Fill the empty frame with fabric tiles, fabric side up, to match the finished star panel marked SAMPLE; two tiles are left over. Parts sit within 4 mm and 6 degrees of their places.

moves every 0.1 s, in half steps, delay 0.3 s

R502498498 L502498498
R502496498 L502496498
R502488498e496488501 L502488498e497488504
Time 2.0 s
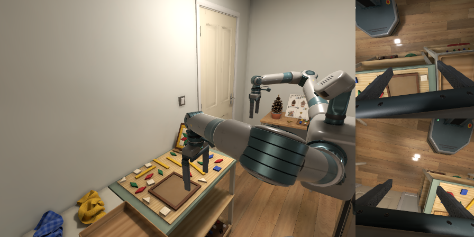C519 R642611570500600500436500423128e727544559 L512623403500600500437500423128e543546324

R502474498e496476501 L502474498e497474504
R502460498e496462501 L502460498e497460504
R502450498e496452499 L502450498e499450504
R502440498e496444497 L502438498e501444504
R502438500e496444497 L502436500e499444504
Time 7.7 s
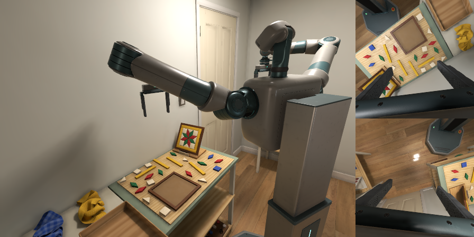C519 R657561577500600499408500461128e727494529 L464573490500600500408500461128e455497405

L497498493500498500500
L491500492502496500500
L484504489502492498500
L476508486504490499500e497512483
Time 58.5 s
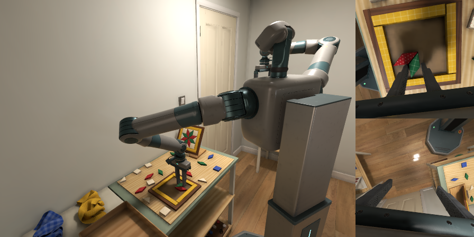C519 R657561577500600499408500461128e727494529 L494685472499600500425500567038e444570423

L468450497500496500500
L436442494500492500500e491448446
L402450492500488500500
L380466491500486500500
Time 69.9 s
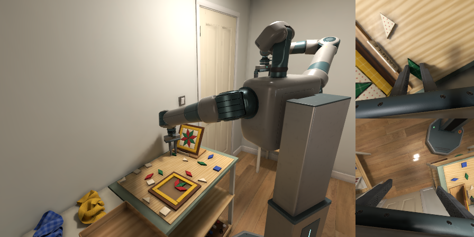C519 R657561577500600499408500461128e727494528 L479687569500600500408500460030e479582492

L504424438500506500500
L508428402500508498500
L510444376498512498500
L510466360498512498500
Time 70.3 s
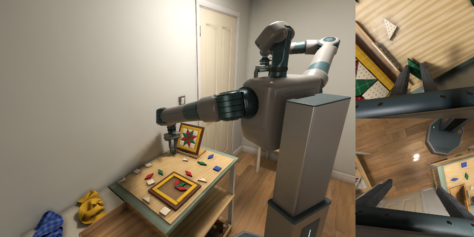C519 R657561578500600499408500461128e727494528 L479680566499600500408499461030e475577490

L511480354498512498500e431474398
L512492352498512498500e440478397
L512496350498514498500e448480398
L512498350498514500500
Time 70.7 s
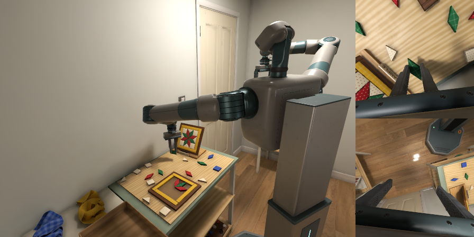C519 R657561577500600499408500461128e727494528 L481671544499600501405500468030e457567469

L512500350498514500500
L512500350498512500500
L512500350498512498500
L514498352498512498500e477492391
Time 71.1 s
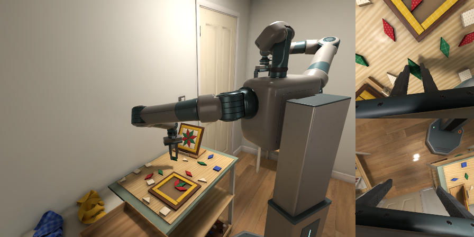C519 R657561577500600499408500461128e727495528 L482671522499600501403500474030e450564456

L514500352498512500500e481488392
L513500354498514500500e487490391
L513502354498514500500e492490387
L513508356498514500500e498494388
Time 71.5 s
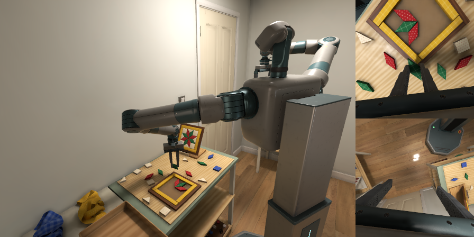C519 R657561577500600499408500461128e727494529 L485671494500600501402500482030e443563431

L513518358500512500500e503494391
L512532374500510500500
L511542396500508500500
L507542432
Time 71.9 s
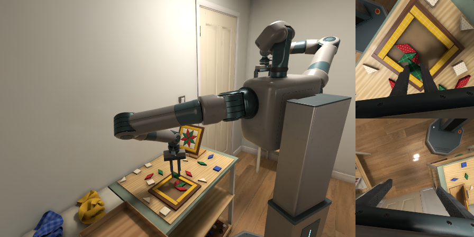C519 R657561577500600499408500461128e727494529 L486672472500600500401500489030e442561416

L504536462498504500500
L503522484
hold
L500502498
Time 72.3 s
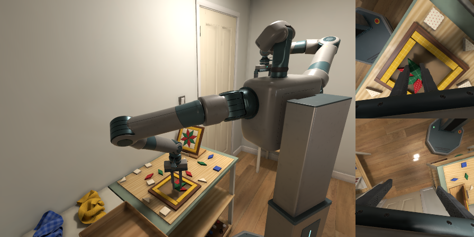C519 R657561577500600499408500461128e727494529 L488679456500600500400500494030e443562403

hold
hold
L500502500
L500506500
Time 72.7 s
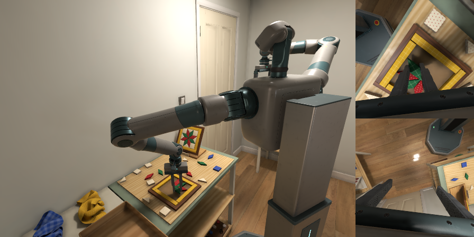C519 R657561577500600499408500461128e727494529 L488681455500600499400500495030e443563403

L502518500
L502524498
L502522498
L500512498502500500510
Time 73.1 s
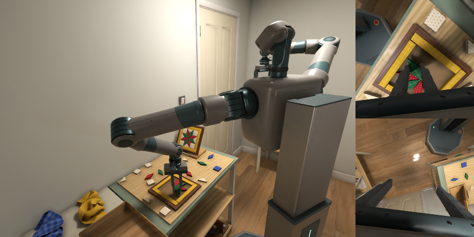C519 R657561577500600499408500461128e727494529 L487682455500600500400500494030e443563404

L500504498502500498508
hold
hold
L500496498
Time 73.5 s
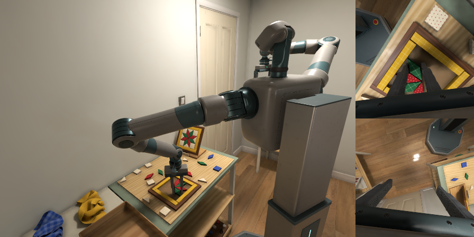C519 R657561577500600499408500461128e727494529 L488685455500600500400500495040e444565405

L500484498
L499470504500498502504
L488452522500488500500
L474442546500478500500
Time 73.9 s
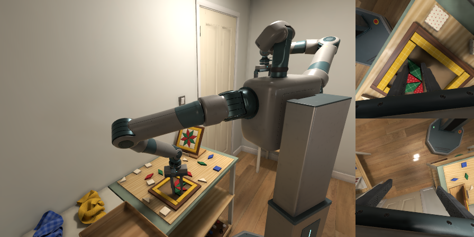C519 R657561577500600499408500461128e727494529 L488684455501600500400501495038e444565404

L458448570500468500500e494476525
L449464589500460500500e492484547
L442480598500456500500e494496560
L441490602500454500500e495502566
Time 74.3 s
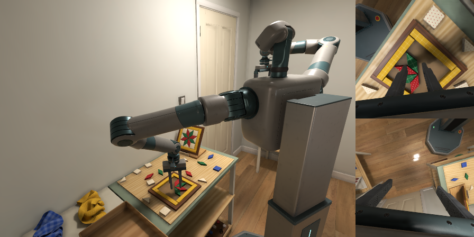C519 R657561577500600499408500461128e727494529 L484676462500600500401500484042e443561404

L441494600500454500500
L441496600500454500500
L441498600500454502500
L443500600502454502500
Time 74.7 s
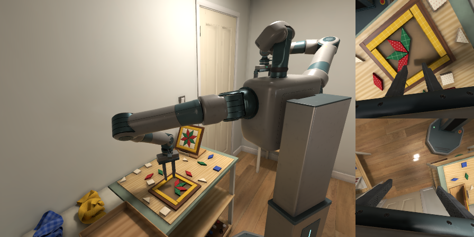C519 R657561577500600499408500461128e727494529 L474674479501600500409500459042e442561414

L443506600502454502500
L444514596502456500500e511516583
L450528585502462500500
L458538570502468502500
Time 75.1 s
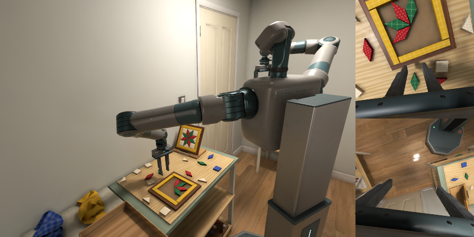C519 R657561577500600499408500461128e727494529 L465674494500600500421500438042e442562423

L473540544502480502500
L486532522502488502500
L495520507
hold
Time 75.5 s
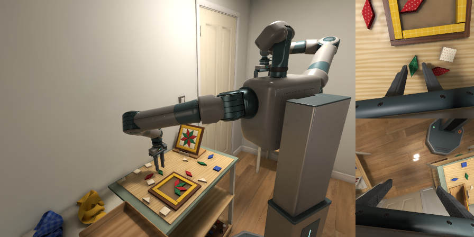C519 R657561577500600499408500461128e727494529 L457679508500600500437500422042e444565436

hold
hold
hold
L500508498
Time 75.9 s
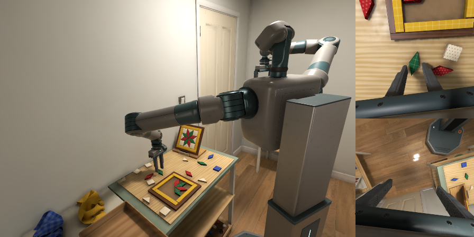C519 R657561577500600499408500461128e727494528 L456683510500600500440500420042e446568440

L500518500
L500520500
L500516500
L500508498500500500500
L500502498
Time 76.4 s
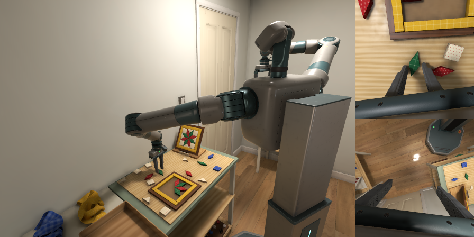C519 R657561577500600499408500461128e727494529 L456685510500600500440500420042e446569440

hold
L500498498500500500460
L500498498500500500460
L500498498500500500460
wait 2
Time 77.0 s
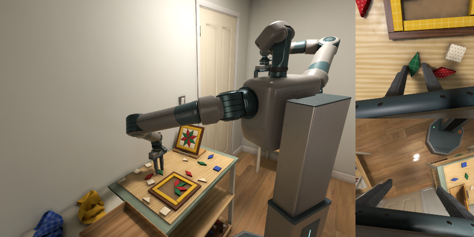C519 R657561577500600499408500461128e727494528 L455687510500600500440500420042e446570441

L502498498500500500470
L502496498
L502482498
L503466494
L514446476500502500500
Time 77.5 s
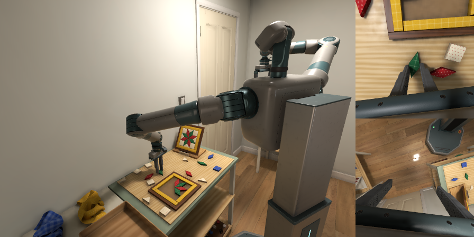C519 R657561577500600499408500461128e727494528 L455687510500600500440500420030e446570441

L530440450500504500500e484462451
L551448421500506500500e484466437
L567466397498506500500e486474425
L575482385498508498500e491488419
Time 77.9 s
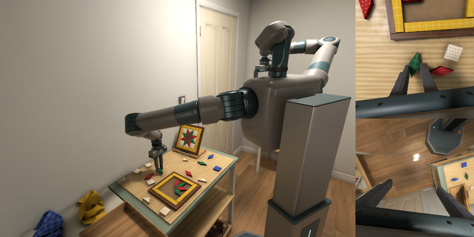C519 R657561577500600499408500461128e727494528 L457681509500600500439500421030e445566436

L578494383498508498500e494494422
L570508394500508498500e498500437
L559520410
L540528440498504498500
